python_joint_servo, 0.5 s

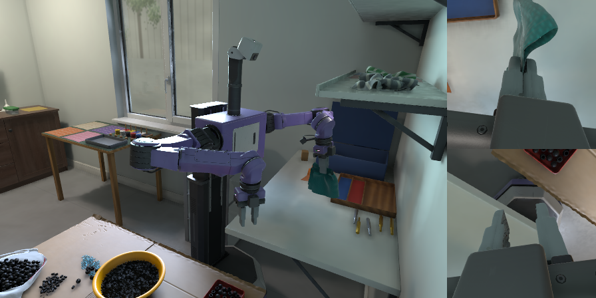R joints 145 80 35 131 -53 -101 111, 380 -306 111, 0 0 -100, -54 -84 0, 33. L joints 101 47 91 117 -46 -121 107, 448 154 177, 12 10 -99, -6 -99 -10, 5. Torso joints 692. Base. Camera 842 -967 651, -62 71 -33, 75 67 2
right.servo_j([2.531, 1.396, 0.614, 2.288, -0.918, -1.771, 1.935])
right.gripper.move(0.033)
left.servo_j([1.763, 0.823, 1.592, 2.048, -0.811, -2.105, 1.875])
left.gripper.move(0.005)
torso.move(0.692)
base.move(0.000, 0.000, 0.000)

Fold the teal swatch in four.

left.gripper.move(0.007)
